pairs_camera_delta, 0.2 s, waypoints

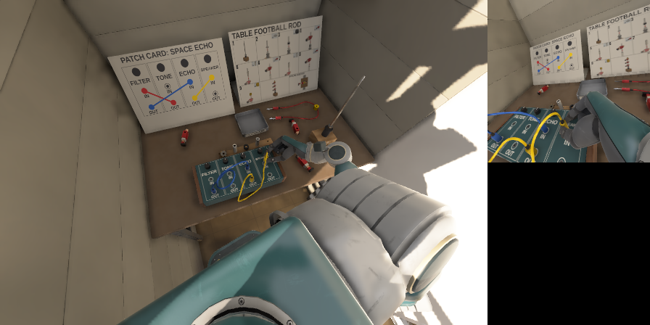R 89 -21 637, -77 47 42, -31 -86 40, 2, tips 17 34 124, 17 57 126, 6 45 63, -10 43 56, -22 42 51. Head -30 63. Camera 1397, 0 -45 -89

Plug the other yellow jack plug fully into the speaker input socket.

position x=+0 y=+0 z=+0 rotation rx=-0.1 ry=+0.0 rz=+0.0 grip=-2 thumb thumb_x=+1 thumb_y=+16 thumb_z=-6 index index_x=+2 index_y=-16 index_z=-6 middle middle_x=+0 middle_y=+0 middle_z=+0 ring ring_x=+0 ring_y=+0 ring_z=+0 little little_x=+0 little_y=+0 little_z=+0
